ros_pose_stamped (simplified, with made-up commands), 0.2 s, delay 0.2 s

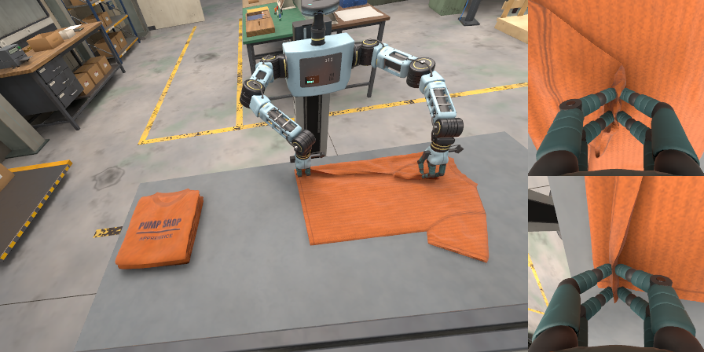R 507 -157 838, -26 0 -97, 97 0 -26, 0, tips 19 -10 129, 19 6 128, -19 8 129, -19 -9 129. L 622 335 838, 5 0 -100, 100 0 5, 0, tips 19 10 129, 19 -6 128, -19 -9 128, -19 8 128. Base. Camera 1291 -270 1635, -70 -6 -71, 6 99 -13
right_pose: {position: {x: 0.5073, y: -0.1574, z: 0.8383}, orientation: {x: -0.700, y: -0.702, z: 0.091, w: 0.093}}
right_gripper: {position: 0.0002}
right_thumb: {thumb_x: 0.0188, thumb_y: -0.0104, thumb_z: 0.1286}
right_index: {index_x: 0.0186, index_y: 0.0060, index_z: 0.1277}
right_middle: {middle_x: -0.0186, middle_y: 0.0079, middle_z: 0.1286}
right_ring: {ring_x: -0.0186, ring_y: -0.0092, ring_z: 0.1288}
left_pose: {position: {x: 0.6224, y: 0.3354, z: 0.8385}, orientation: {x: 0.706, y: 0.708, z: 0.017, w: 0.018}}
left_gripper: {position: 0.0003}
left_thumb: {thumb_x: 0.0185, thumb_y: 0.0102, thumb_z: 0.1287}
left_index: {index_x: 0.0186, index_y: -0.0063, index_z: 0.1278}
left_middle: {middle_x: -0.0186, middle_y: -0.0086, middle_z: 0.1285}
left_ring: {ring_x: -0.0186, ring_y: 0.0076, ring_z: 0.1282}
base: {forward: 0.0000, left: 0.0000, turn_left: 0.000}

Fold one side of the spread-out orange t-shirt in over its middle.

right_pose: {position: {x: 0.5095, y: -0.1574, z: 0.8386}, orientation: {x: -0.703, y: -0.704, z: 0.070, w: 0.072}}
right_thumb: {thumb_x: 0.0188, thumb_y: 0.0079, thumb_z: 0.1192}
right_index: {index_x: 0.0186, index_y: -0.0190, index_z: 0.1114}
right_middle: {middle_x: -0.0186, middle_y: -0.0195, middle_z: 0.1111}
right_ring: {ring_x: -0.0186, ring_y: 0.0191, ring_z: 0.1113}
left_pose: {position: {x: 0.6145, y: 0.3413, z: 0.8340}, orientation: {x: 0.706, y: 0.708, z: 0.017, w: 0.018}}
left_gripper: {position: 0.0000}
left_thumb: {thumb_x: 0.0185, thumb_y: -0.0082, thumb_z: 0.1193}
left_index: {index_x: 0.0186, index_y: 0.0193, index_z: 0.1115}
left_middle: {middle_x: -0.0186, middle_y: 0.0194, middle_z: 0.1105}
left_ring: {ring_x: -0.0186, ring_y: -0.0187, ring_z: 0.1113}
base: {forward: 0.0001, left: 0.0000, turn_left: 0.000}
